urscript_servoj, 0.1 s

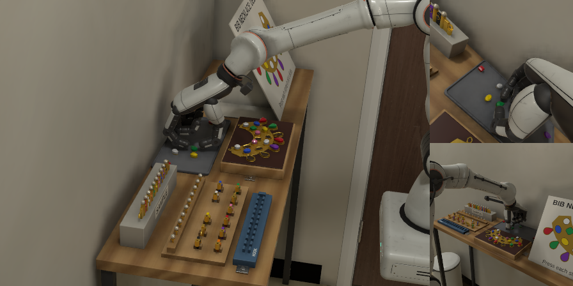R joints -1 8 106 1 36 -26, 663 47 862, -1 -1 -100, 98 18 -1, 9, tips 24 45 155, 25 88 156, 9 62 105, -14 57 94, -30 55 84. Torso joints 319. Base. Camera 338 1573 1685, 16 -87 -46, -98 -19 4
servoj([-0.0114, 0.1329, 1.8508, 0.0196, 0.6220, -0.4563])
rq_move(239)
set_thumb([0.024, 0.045, 0.155])
set_index([0.025, 0.088, 0.156])
set_middle([0.009, 0.062, 0.105])
set_ring([-0.014, 0.057, 0.094])
set_little([-0.030, 0.055, 0.084])
set_torso([0.319])
set_base([0.000, 0.000, 0.0000])

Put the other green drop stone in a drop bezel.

servoj([-0.0093, 0.1291, 1.8610, 0.0327, 0.6070, -0.4581])
rq_move(238)
set_middle([0.008, 0.062, 0.105])
set_little([-0.031, 0.056, 0.083])
set_base([0.000, 0.000, -0.0001])
